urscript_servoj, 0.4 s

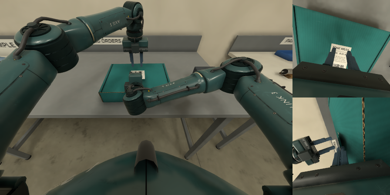R joints 90 9 -103 110 11 -96 15, 518 44 84, 97 5 -24, -24 -1 -97, 0. L joints 103 2 -94 40 -81 95 -140, 611 48 111, 6 0 -100, 3 -100 0, 34. Torso joints 273. Base. Head 0 45. Camera 111 0 363, 71 0 -71, 0 -100 0
servoj([1.5657, 0.1517, -1.8056, 1.9282, 0.1873, -1.6706, 0.2582]) # right
rq_move(255) # right
servoj([1.7945, 0.0268, -1.6403, 0.6922, -1.4177, 1.6508, -2.4434]) # left
rq_move(176) # left
set_torso([0.273])
set_base([0.000, 0.000, 0.0000])
set_head([-0.0006, 0.7870])

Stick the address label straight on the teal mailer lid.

servoj([1.7685, 0.0629, -1.6480, 0.7781, -1.4272, 1.6165, -2.3964]) # left
set_base([0.000, 0.000, -0.0002])
